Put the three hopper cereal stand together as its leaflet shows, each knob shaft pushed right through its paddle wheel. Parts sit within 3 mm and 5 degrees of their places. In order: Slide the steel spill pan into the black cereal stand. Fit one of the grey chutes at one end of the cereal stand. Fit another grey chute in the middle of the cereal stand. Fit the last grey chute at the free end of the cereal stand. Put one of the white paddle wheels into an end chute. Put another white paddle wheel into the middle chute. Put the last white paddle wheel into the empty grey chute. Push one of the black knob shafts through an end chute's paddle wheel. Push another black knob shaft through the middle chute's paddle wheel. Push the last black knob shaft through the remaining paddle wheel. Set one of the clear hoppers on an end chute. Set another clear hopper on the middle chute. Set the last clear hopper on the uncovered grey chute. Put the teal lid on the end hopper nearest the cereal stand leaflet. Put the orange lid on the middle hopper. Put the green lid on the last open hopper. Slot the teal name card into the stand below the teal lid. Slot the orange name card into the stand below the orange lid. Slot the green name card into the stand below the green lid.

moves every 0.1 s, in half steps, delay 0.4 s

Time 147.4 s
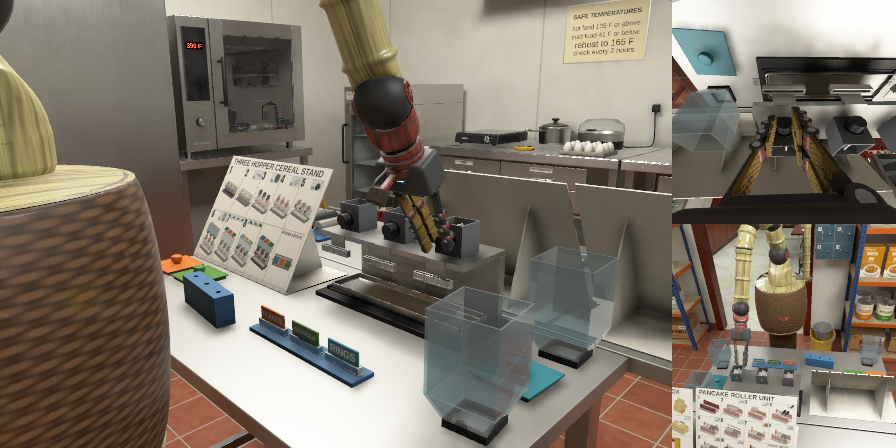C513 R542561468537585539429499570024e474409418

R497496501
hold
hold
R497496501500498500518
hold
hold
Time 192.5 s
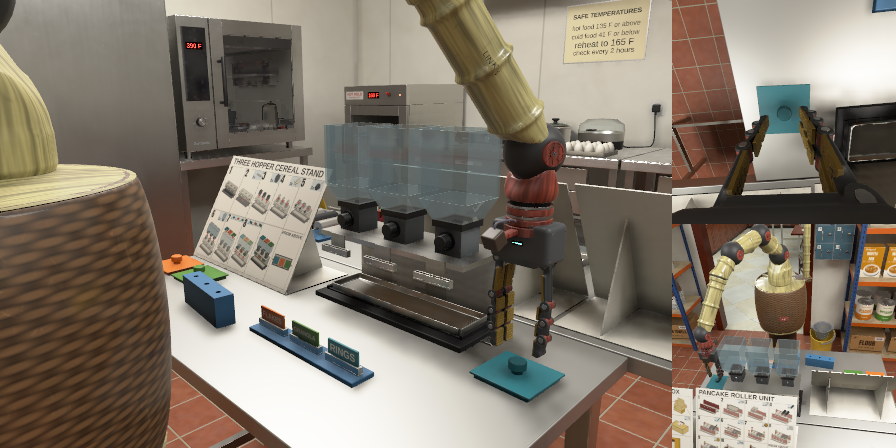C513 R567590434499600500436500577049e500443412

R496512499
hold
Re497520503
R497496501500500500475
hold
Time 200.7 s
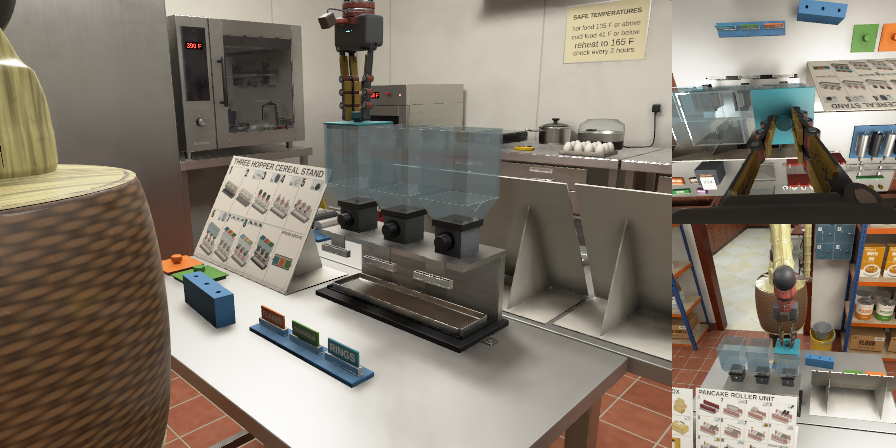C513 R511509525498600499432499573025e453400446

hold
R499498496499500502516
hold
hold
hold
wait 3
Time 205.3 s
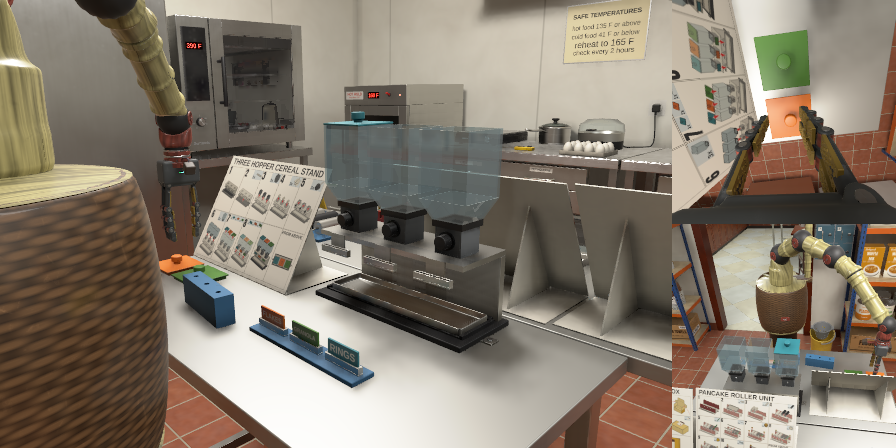C513 R400584574499600498422498437050e404454488

hold
hold
R501502498
R503508497500500500492
R504518495
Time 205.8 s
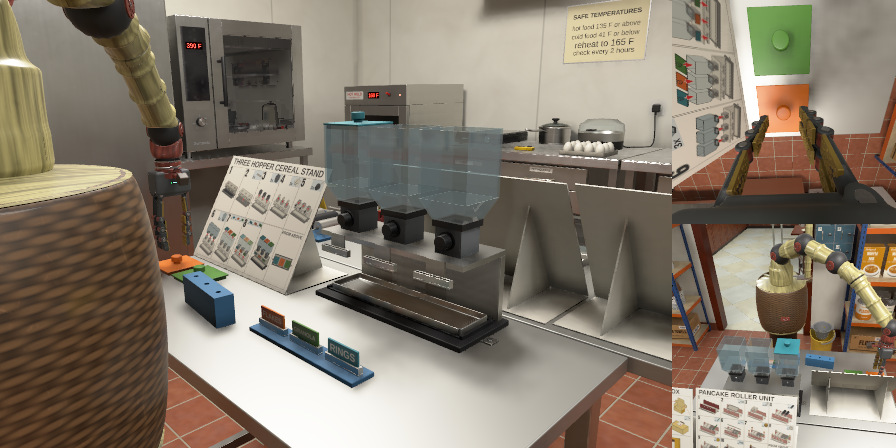C513 R395589576499600499426499432050e401460489

R504524495
R502530494
R502528494
R501520496
R501510498
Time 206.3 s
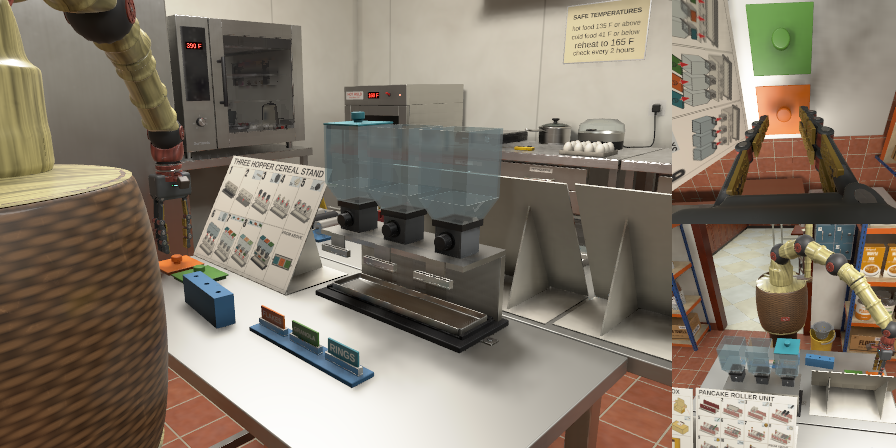C513 R395591576499600499426498432050e401462489

hold
R499498496
R499496496502500501475
hold
Re498532499
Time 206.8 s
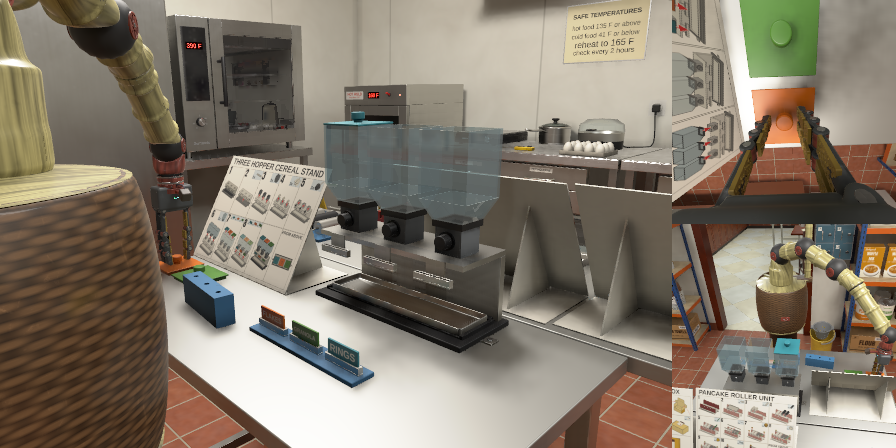C513 R395599576499600499426498432042e401468490

R501496496
hold
hold
hold
hold
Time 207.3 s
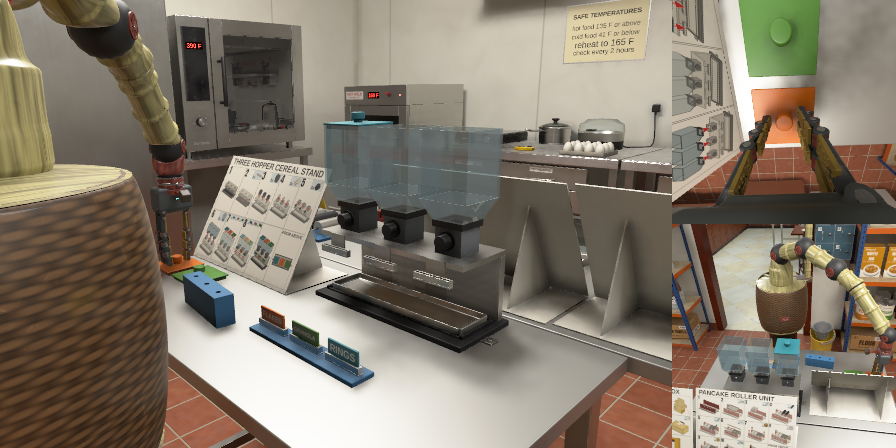C513 R395599576499600500426499432040e401468489

hold
hold
hold
hold
R501492496
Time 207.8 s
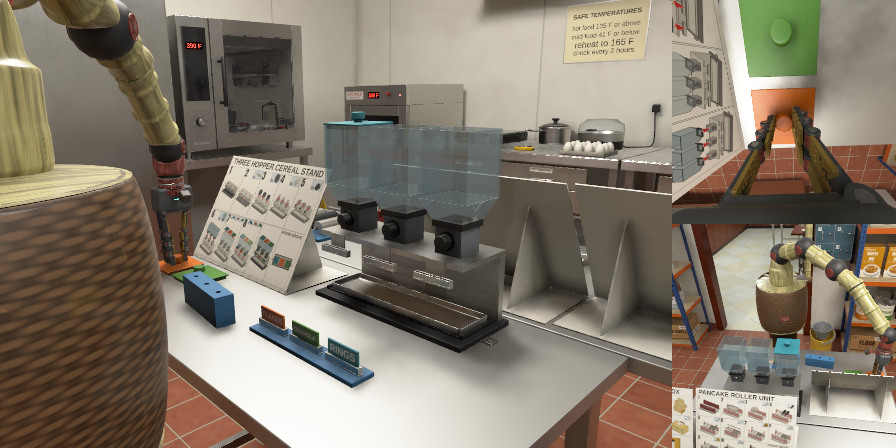C513 R395599576499600500426499432025e401469489

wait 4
R499482496
R502468494
R509448492500502500500
R520436484498506499500
R540422476500512500500
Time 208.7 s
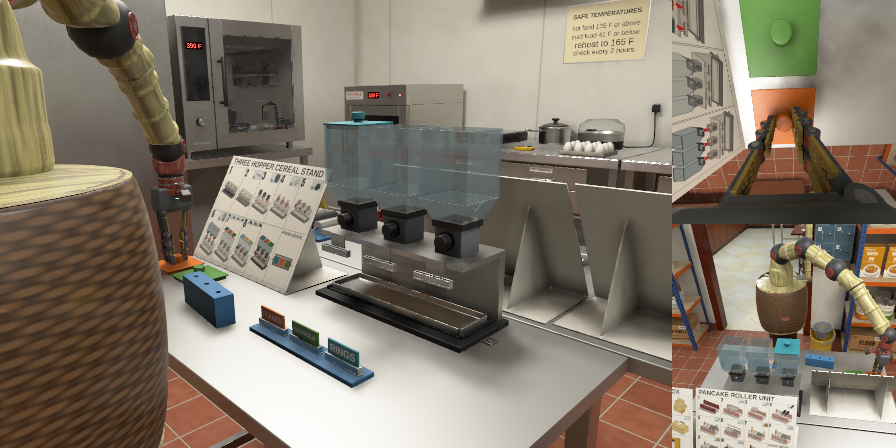C513 R395599576499600500426499432025e401468489

R558418465499516502500
R571418459499520502500
R573418459497522501500
R573418459498522499500
R573418459498522499500
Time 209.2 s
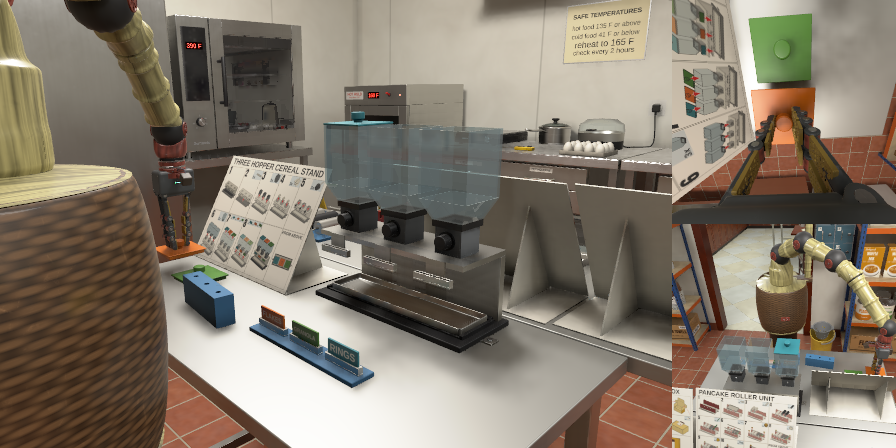C513 R399586574499600500424499436025e403455487

R571418459498522499500
R573416459497522501500
R574416457497522501500
R574418457498524499500e535454465
R573418459498524499500e531458464
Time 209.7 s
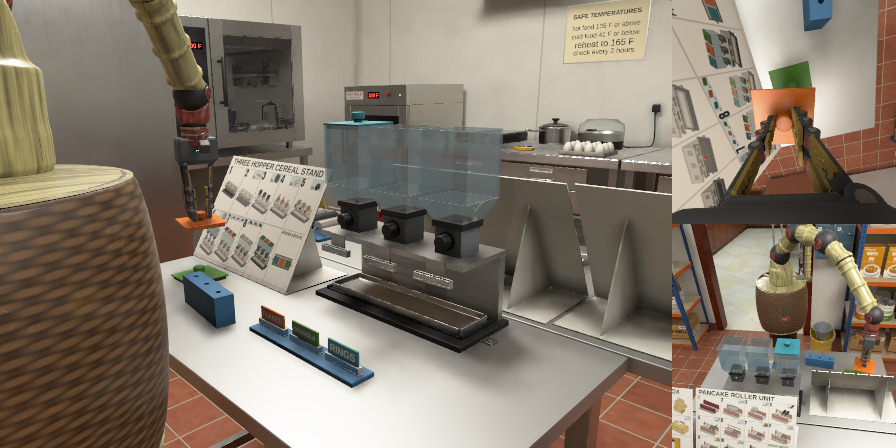C513 R418566564498600501413499451025e413432478

R571418459500524500500e531458466
R571416459499524502500e533456465
R573416459497524501500e531462466
R575418460498524499500
R575418460498524499500
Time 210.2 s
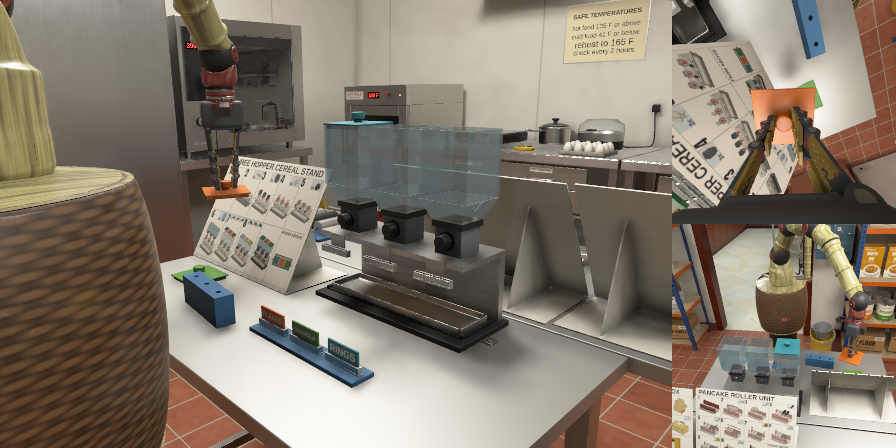C513 R436546554498600502405498470025e422415467

R574416457500524500500
R573416459500524500500
R572416457500524500500
R574420457498524499500
R576422458500526500500
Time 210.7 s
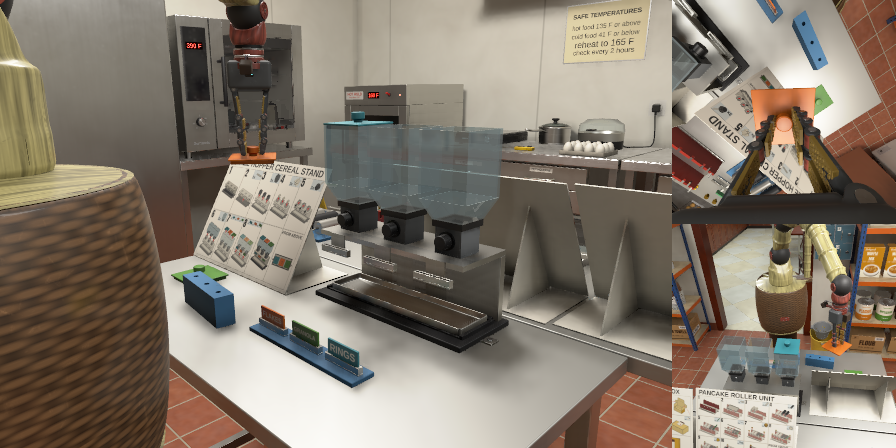C513 R455525544497600502400498491025e429402455

R578428457499528502500
R584440452499528502500
R591454449500530500500
R596470446500532500500
R599484445500534500500
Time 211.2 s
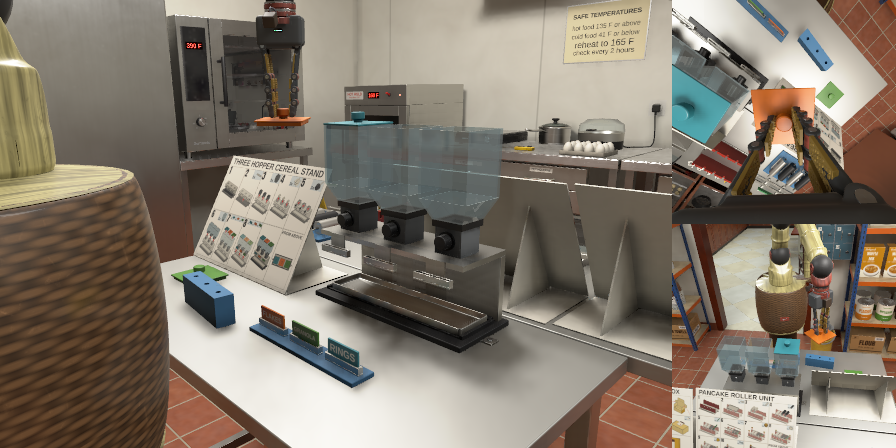C513 R474505534498600503401497513025e435392443

R599494445500534500500
R600498443500534500500
R600500443500532500500
R597504444501532498500
R592514447501532498500
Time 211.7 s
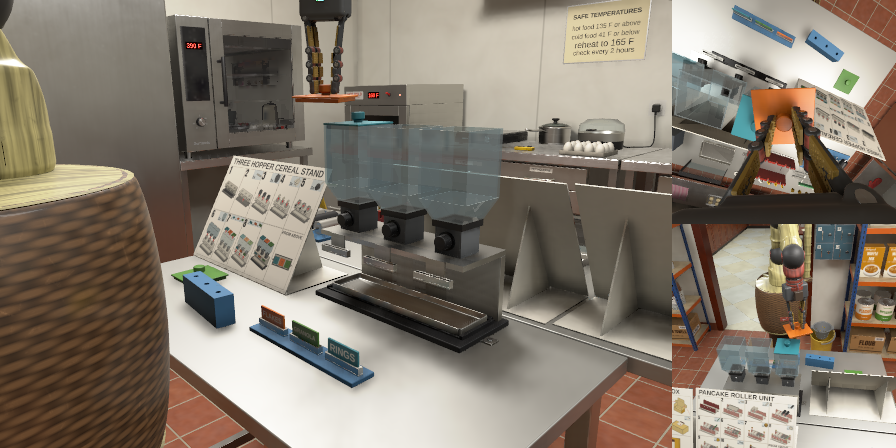C513 R497495521497600504408496540025e443389436

R584520452501528498500
R561524464500520500500
R537520479501512498500
R514510490
hold
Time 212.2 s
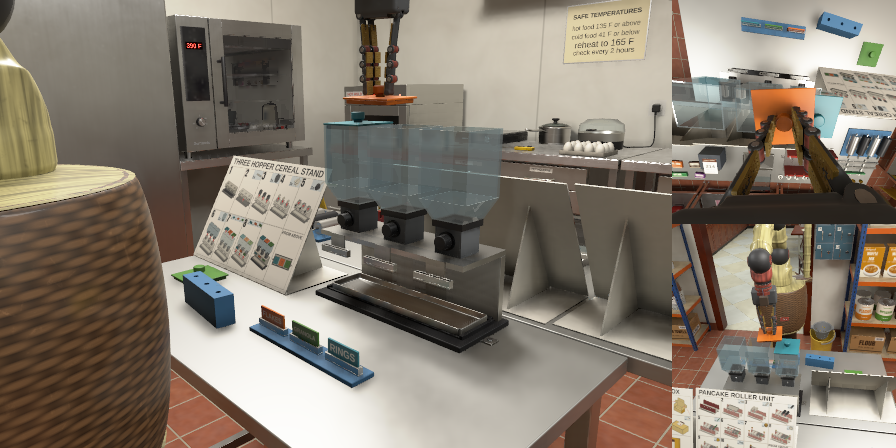C513 R523497507498600506424495565025e455392432

hold
hold
hold
R498498499
hold
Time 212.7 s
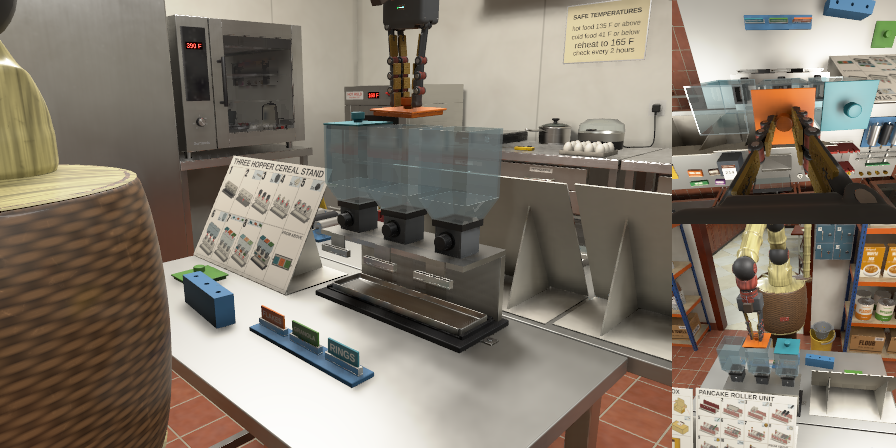C513 R533501502499600506431495572025e460395431

R496500501
hold
hold
R496496499
hold
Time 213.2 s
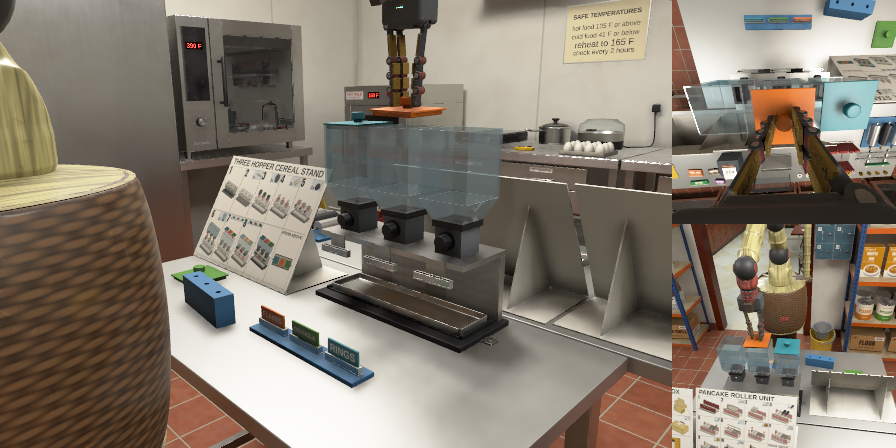C513 R533502502499600506431495572025e460395431

hold
R496500499499502502500
R494502500
R494506500
R496508499500498500500
R497508497
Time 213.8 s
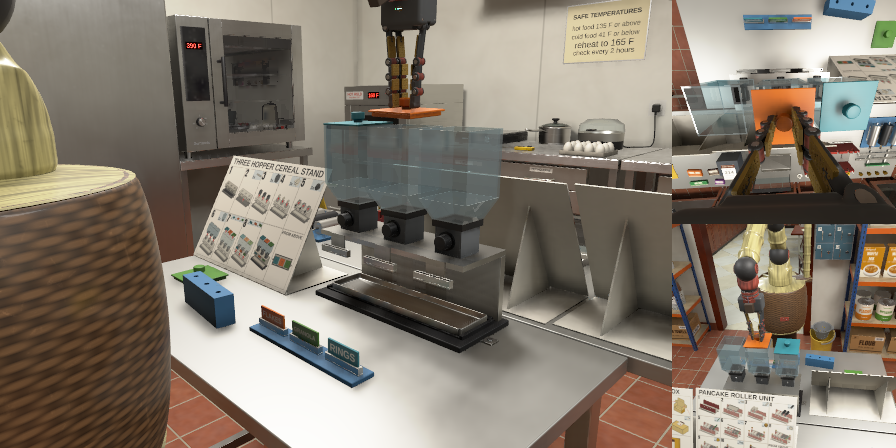C513 R532502503499600506431495572025e460395431

R497508497500500500500
R497508497
R497506497
R498502495
R498500493
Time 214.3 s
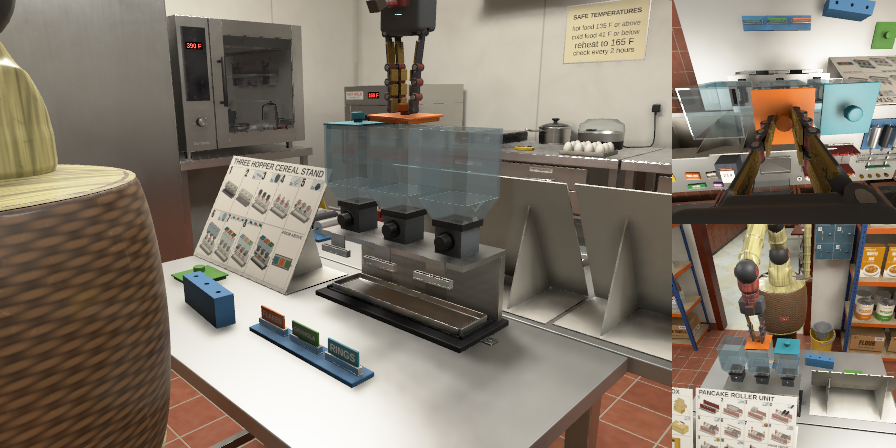C513 R532505503498600505431495572025e461396432

R498500493496500501500
R497502497492500499500
R497504501490500499500
R497504501494500500500
R498502499
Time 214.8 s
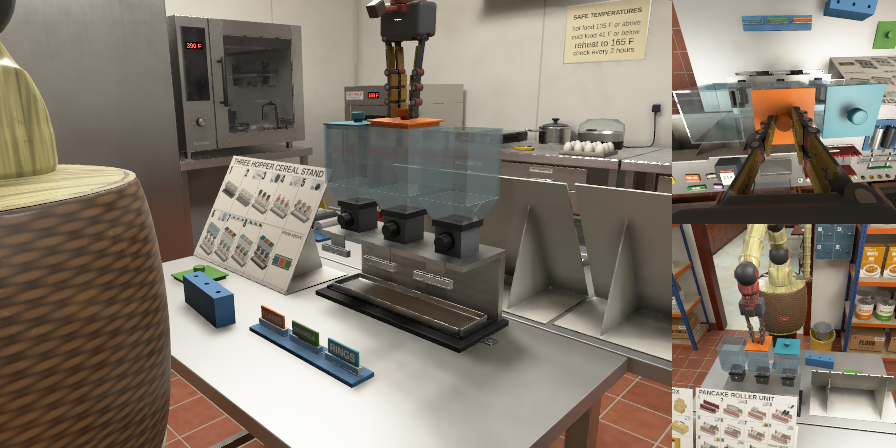C513 R532507502498600505432495573025e461396432

R497500497
R498498495500500500500
R497498497
hold
hold
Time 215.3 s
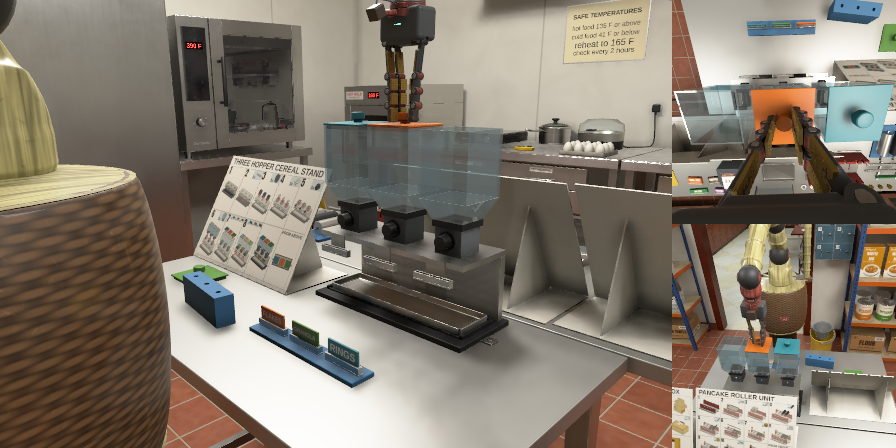C513 R532508502498600499432499573025e462398435

R499498497500500500516
hold
hold
hold
hold
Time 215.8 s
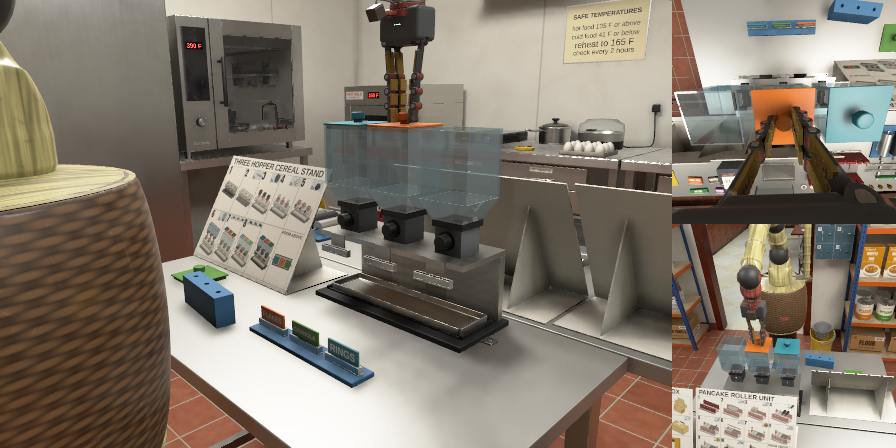C513 R532509502498600499432499573025e462399435

R496496499
hold
hold
hold
hold
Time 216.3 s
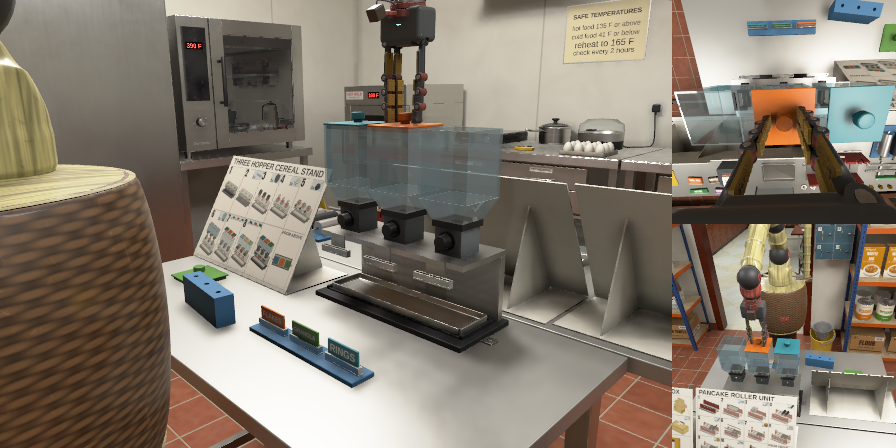C513 R532509502498600499432499573042e462399435

hold
R499496497
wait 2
R497494497
R497486497
R496474499
R493460502
R484452505498500499508
R459460514
R432474526
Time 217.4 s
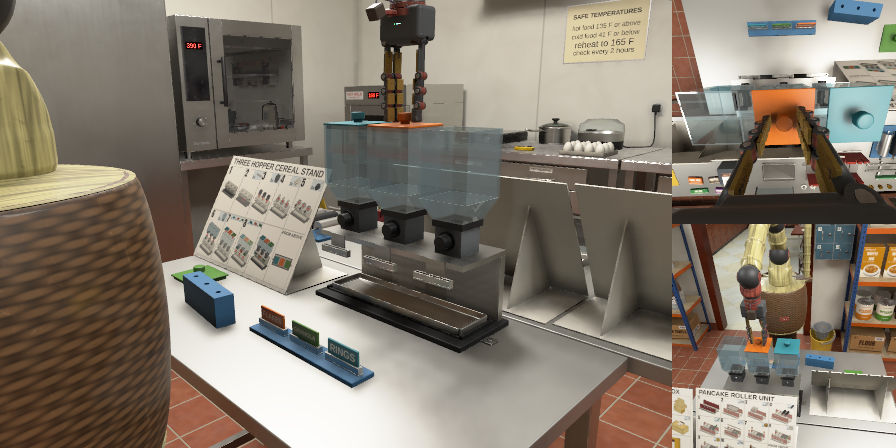C513 R532508502498600499432499573042e462398434

R411488539
R400494544
R394500544
R397502543502502501500
R399510542
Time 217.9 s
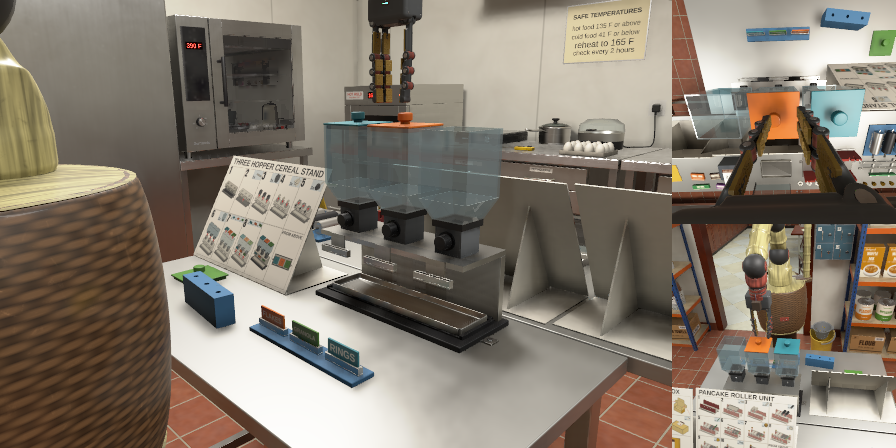C513 R524499505498600499432500573042e456393434

R402518541
R404530539
R411540539
R419556534
R427570528
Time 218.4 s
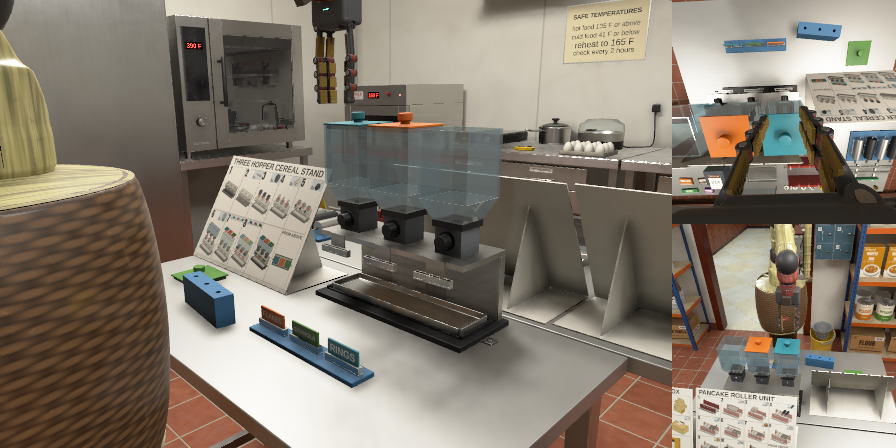C513 R498500517499600499432500574050e444390437

R432578526
R434580526
R434580526
R434580526
R432580527502498501500
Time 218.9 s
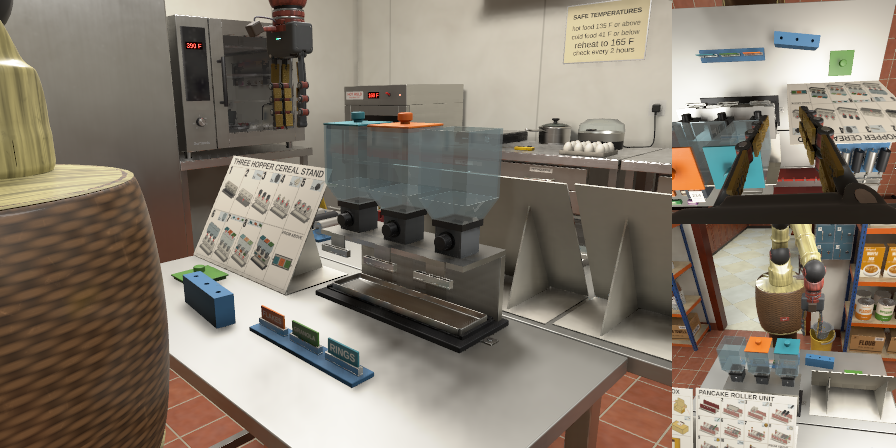C513 R475513527499600498432501574050e436393444

R432580527
R433580528
R436580527
R434580526
R434580526
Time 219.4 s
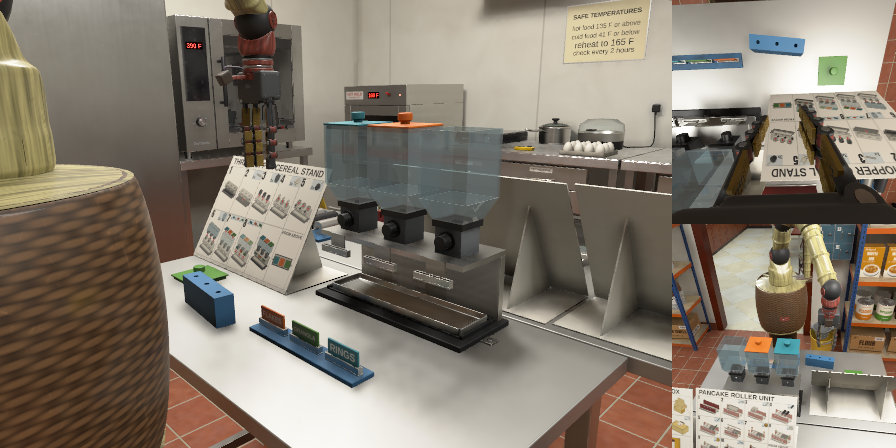C513 R458535535499600498432501573050e431403455

R434580526
R434580526
R433580528
R433580528502502501500
R434578526
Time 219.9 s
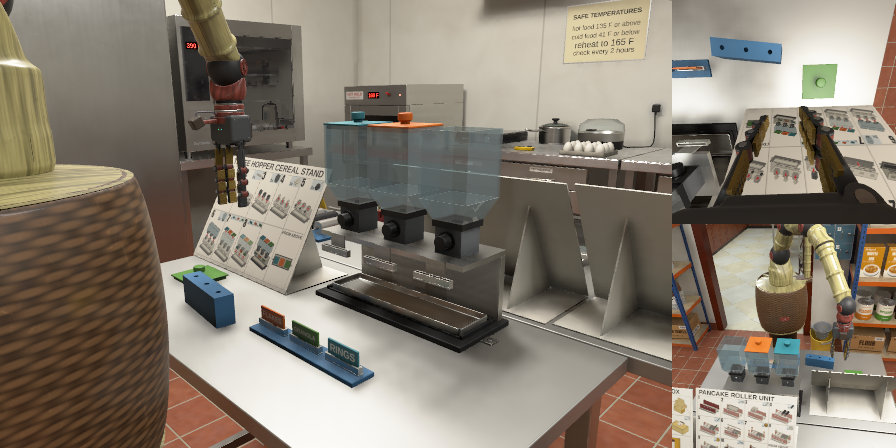C513 R440557543499600498432501573050e424417467

R438574526
R451558519
R468538514
R485514506
R496502499
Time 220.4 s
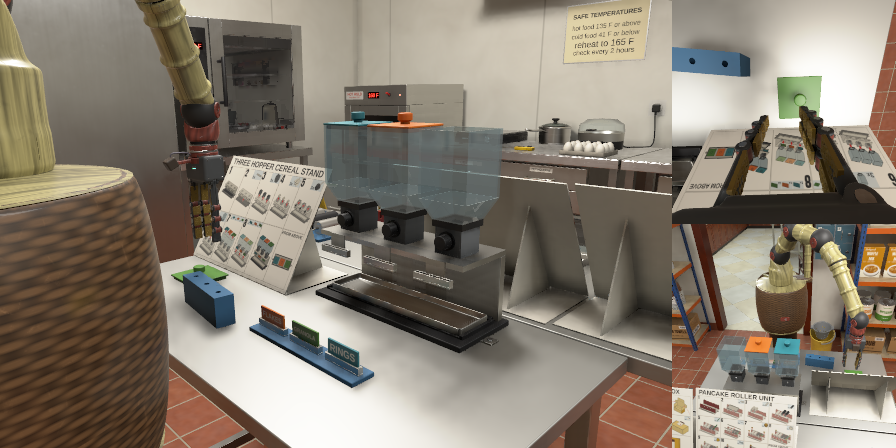C513 R422579551499600497432502574050e416434478

hold
hold
hold
hold
R503496499
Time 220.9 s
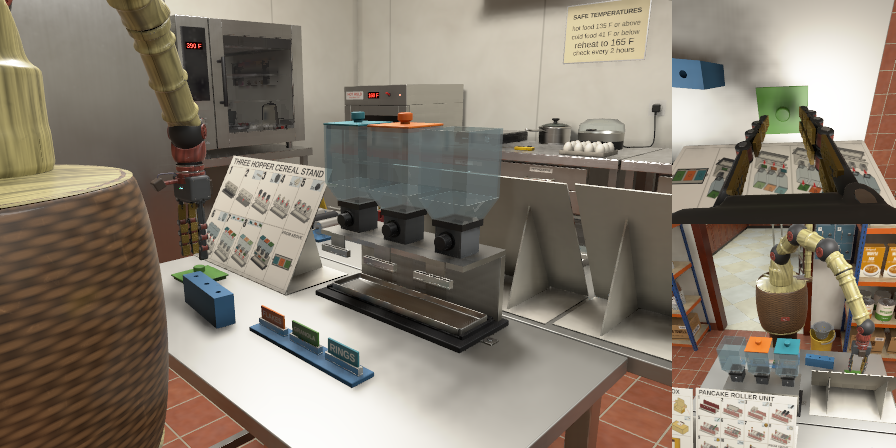C513 R415589554499600498432501574050e412443481

hold
R503494497
hold
hold
hold
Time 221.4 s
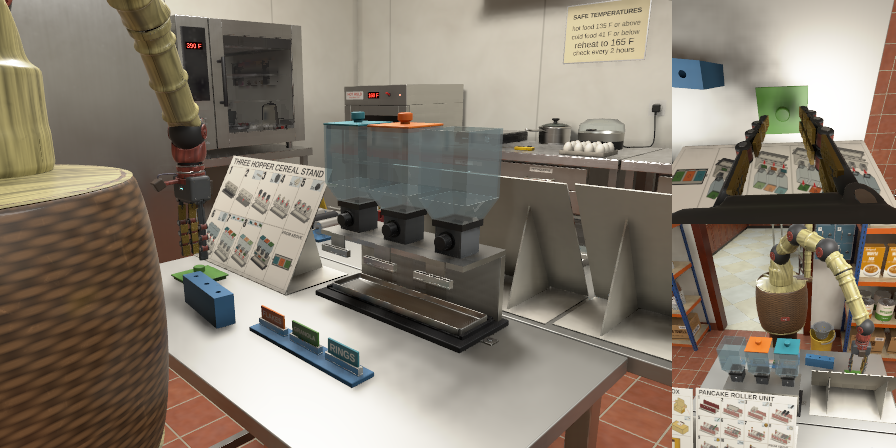C513 R415589554499600498432501574050e412443481

R501504496
R501510496502502501492
R501520496
R501526496
R502530494
R501528496
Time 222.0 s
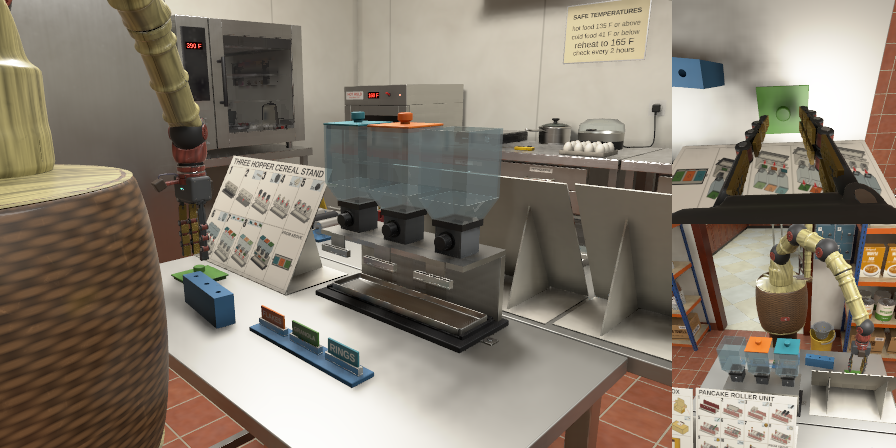C513 R415590554499600499432500574050e412444481

R501520498
R501512498
R499504496
hold
hold
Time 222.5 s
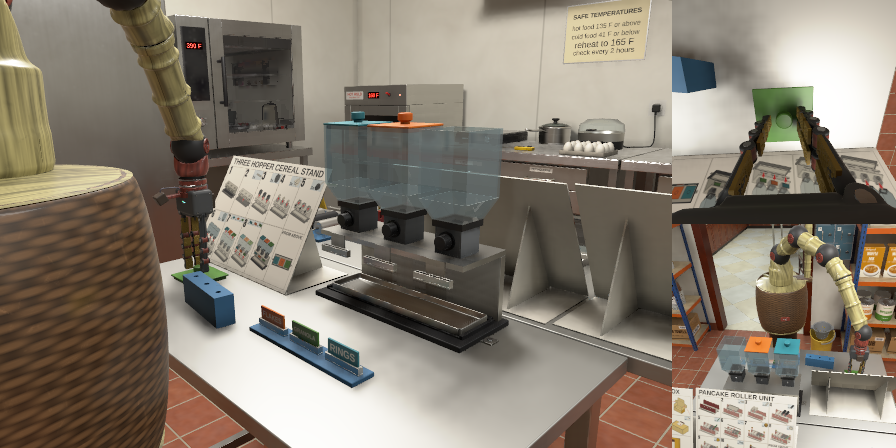C513 R415597554499600499433500574042e412449483

R501496498500500500475
hold
Re500520494
R501496496
hold
